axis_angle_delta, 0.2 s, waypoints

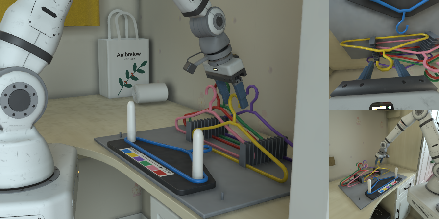R 576 255 176, 38 15 -91, -36 93 0, 60. Base. Camera 225 -839 413, 14 96 -22, 99 -15 0

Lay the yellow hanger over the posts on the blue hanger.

position: 0.0 0.0 0.1; rotation: 0.55 -0.46 -0.70 0.4; gripper: 3.9
base: 0.0 0.0 0.0
